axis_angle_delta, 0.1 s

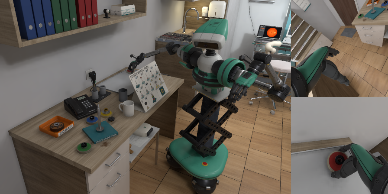R 230 -890 26, 35 -7 -93, -18 -98 0, 83, tips 14 1 125, 24 98 126, 7 99 125, -10 40 60, -21 40 55. L 354 480 373, 0 0 -100, -100 0 0, 96, tips 15 12 123, 21 -106 124, 4 -106 125, -13 -107 122, -28 -104 102. Base. Camera 1338 1138 914, -48 -75 -46, -85 53 3

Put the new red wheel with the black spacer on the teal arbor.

right position: 0.0 0.1 0.3; rotation: 1.00 0.02 0.09 0.4; gripper: 6.8; thumb: 0.3 3.3 -0.3; index: -0.1 -1.9 0.3; middle: -0.1 -1.7 0.0; ring: 0.0 0.0 -0.2; little: 0.1 0.1 -0.2
left position: 0.0 0.0 0.0
base: 0.0 0.0 0.0
